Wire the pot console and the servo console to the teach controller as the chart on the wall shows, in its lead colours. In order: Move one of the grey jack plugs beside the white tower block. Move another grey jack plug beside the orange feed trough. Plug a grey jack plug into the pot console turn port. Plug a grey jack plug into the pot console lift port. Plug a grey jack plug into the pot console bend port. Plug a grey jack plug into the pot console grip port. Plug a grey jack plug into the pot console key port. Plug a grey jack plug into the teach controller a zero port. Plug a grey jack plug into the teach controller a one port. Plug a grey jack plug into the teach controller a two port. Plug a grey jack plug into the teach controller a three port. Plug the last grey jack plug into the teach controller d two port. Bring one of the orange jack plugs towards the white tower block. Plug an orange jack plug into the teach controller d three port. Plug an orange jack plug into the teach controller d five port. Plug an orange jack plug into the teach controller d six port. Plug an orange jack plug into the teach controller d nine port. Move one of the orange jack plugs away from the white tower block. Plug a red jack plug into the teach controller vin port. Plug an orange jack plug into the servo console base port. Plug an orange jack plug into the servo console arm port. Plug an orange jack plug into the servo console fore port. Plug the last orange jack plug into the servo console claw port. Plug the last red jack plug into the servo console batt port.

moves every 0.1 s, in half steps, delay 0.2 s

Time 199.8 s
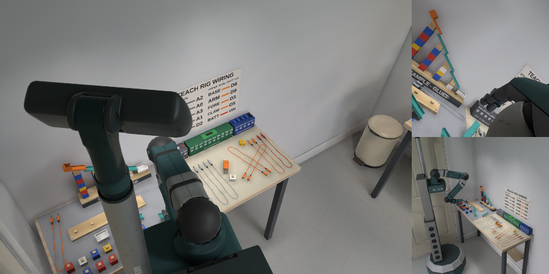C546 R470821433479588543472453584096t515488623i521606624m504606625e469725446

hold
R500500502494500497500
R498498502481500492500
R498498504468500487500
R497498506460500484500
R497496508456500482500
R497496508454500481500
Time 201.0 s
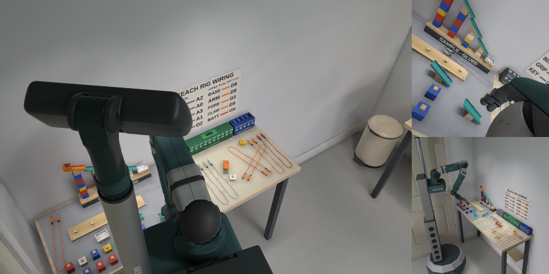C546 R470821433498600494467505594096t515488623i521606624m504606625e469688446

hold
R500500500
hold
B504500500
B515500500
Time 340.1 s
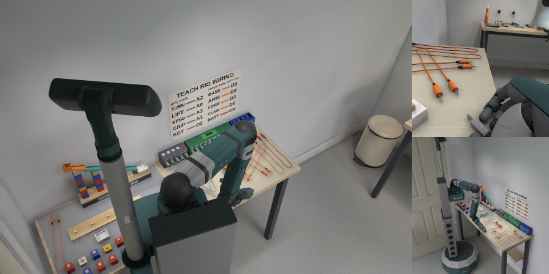C546 R550866505490582557598500518011t518528606i518565607m507544574e540739481

R500504496i500496500
R499504494t499503500i500496500
R499504494i500496501
Ri500496501
Rt499499500i500499500
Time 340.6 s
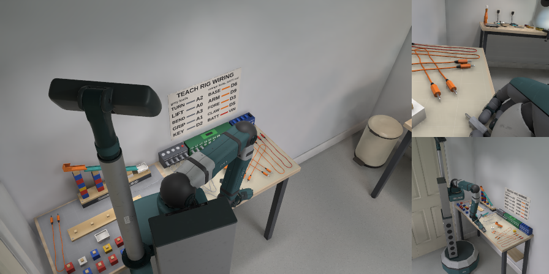C546 R550866504490582557598500517004t518533606i518560607m507544574e541739480

Rt500505497i501494497m500500498
Rt501512494i502489493m500500497
Rt502514492i503487492m500500497
Rt501512494i502489493m500500497
R500500500t502514494i503487493m500500497
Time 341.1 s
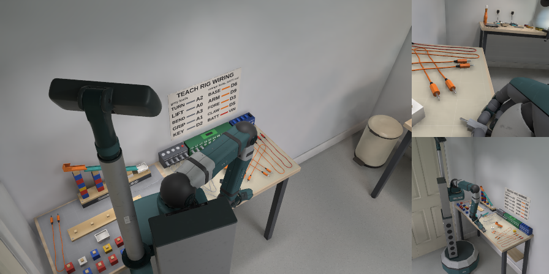C546 R550867504490582556598500517000t518535604i519557606m507544571e541739480

Rm500500497
R500498500m500500497
Rm500500497
R498488500t502510495i502489494m500500497
R496462500t501506497i501493496m500500497
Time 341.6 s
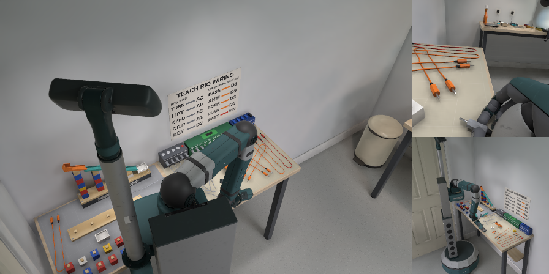C546 R550866504490582556598500517000t518536605i519557607m507544566e541739480

R487438505500496500500t501505498i501494497m500500497
R461432516500490500500m500501498
R435436529500482500500t501507497i501493496
R418444539500476500500t502509496i502491495
R413452550500474500500t502511495i502489494
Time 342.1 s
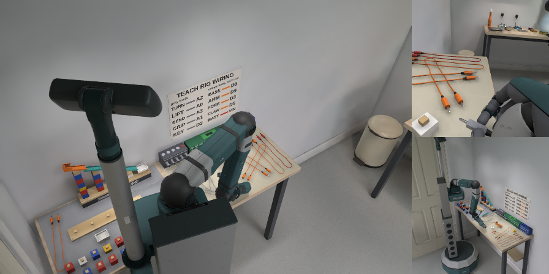C546 R543852507486582555597500524000t518536606i519557607m507545563e535725483

R416460563500472500500t502512494i503488493
R424464577500474502500t502514492i503487491
R435470589500476502500i503486491
R446480598500478502500t502516491i503485490
R455492603498482504500
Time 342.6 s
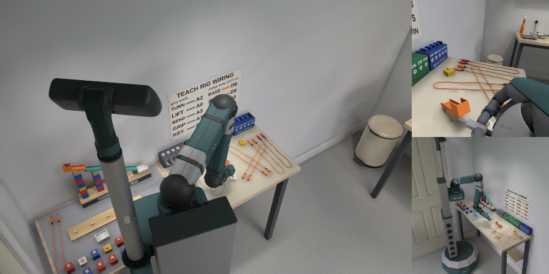C546 R523842523473582550589501546000t518536606i519557608m507545563e517713490

R465506606493488509500
R481528607488498515500
R495546601484506520500
R500556593482508520500
R497552581483506514500
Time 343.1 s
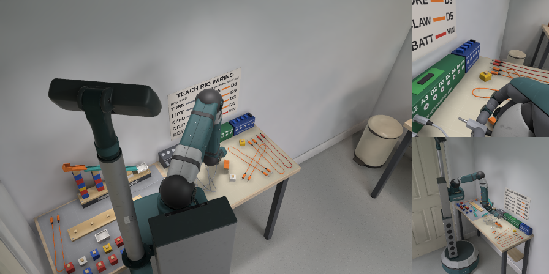C546 R516848553461582541585516550000t518536606i520557608m507545563e508715495

R487542566489500509500
R485530546
R492516521500498500500
R498504504t503514492
Rt502510495i501489493m500500499
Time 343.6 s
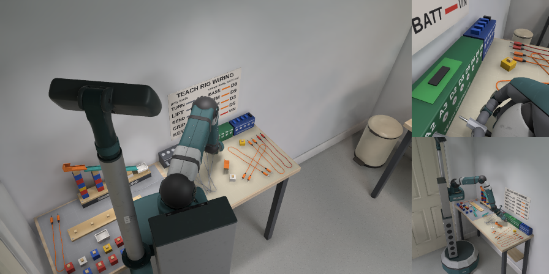C546 R513857566456583535584524549000t518537606i520557608m507545563e504726499

Rt502506498i500492496
hold
Rt502506497
R500500500496496498500m500500501
R500502504485488496500
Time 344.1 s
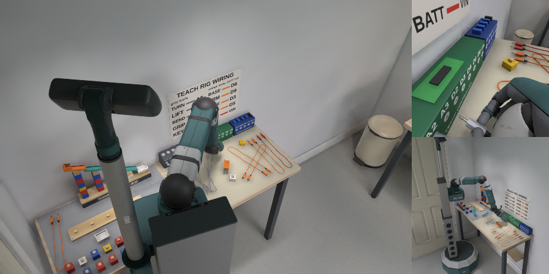C546 R513857565456582536584524549000t519536606i518556608m507545562e505726499

R499502506475482495500
R499502506473480495500t502508496i502492495
R500502504477482496500t501509495i502491494
Rt501509496
Rt501507497i501493495
